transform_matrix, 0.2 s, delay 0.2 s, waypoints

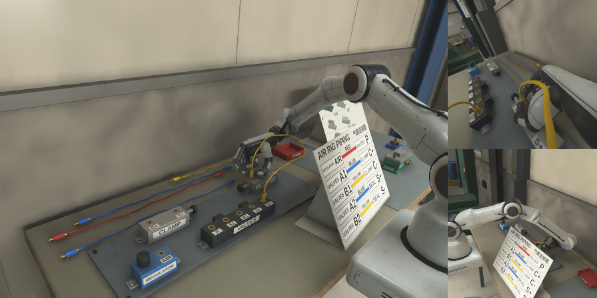R 660 -36 64, -47 56 -68, 77 64 -1, 1, tips 26 48 155, 26 84 156, 8 57 91, -13 58 82, -30 58 74. Base. Camera 6 741 627, 65 -63 -42, -68 -73 5
matrix: -0.426 0.772 -0.472 0.660 0.532 0.636 0.559 -0.036 0.732 -0.013 -0.682 0.064; gripper: 0.001; thumb: 0.026 0.048 0.155; index: 0.026 0.084 0.156; middle: 0.008 0.057 0.091; ring: -0.013 0.058 0.082; little: -0.030 0.058 0.074
base: 0.000 0.000 0.000

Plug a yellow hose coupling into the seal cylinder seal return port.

matrix: -0.428 0.772 -0.469 0.660 0.530 0.635 0.562 -0.036 0.732 -0.008 -0.681 0.064; gripper: 0.006; thumb: 0.025 0.046 0.155; index: 0.025 0.086 0.156; middle: 0.009 0.058 0.099; ring: -0.013 0.057 0.087; little: -0.029 0.055 0.078
base: 0.001 0.000 0.000
